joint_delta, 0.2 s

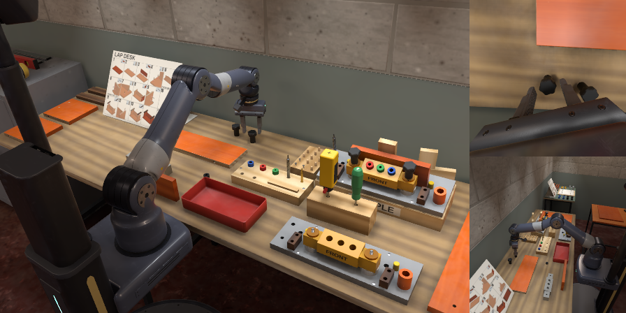R joints -4 66 38 0 76 -16, 700 46 56, 0 0 -100, -35 94 0, 50. Torso joints 440. Base. Camera -489 -814 899, 65 53 -55, 58 -81 -9

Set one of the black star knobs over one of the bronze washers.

R502504506503487497496 B500500500
